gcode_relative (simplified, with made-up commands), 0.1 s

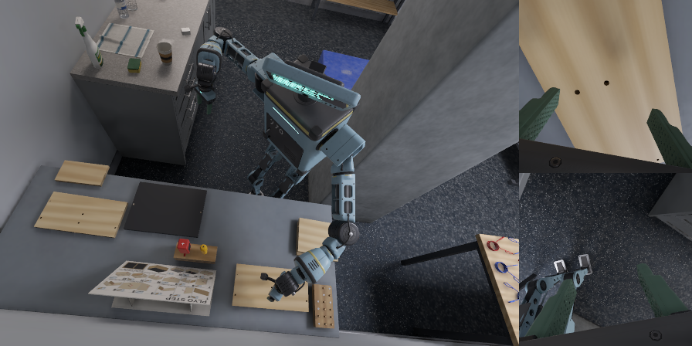R 292 -385 1077, 8 0 -100, 1 -100 0, 70. L 507 504 841, -1 1 -100, -97 -25 1, 100. Base. Camera 765 399 2058, -41 -28 -87, -76 63 15

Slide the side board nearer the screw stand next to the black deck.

T2 G91 G1 X0.1 Y0.4 Z-7.3
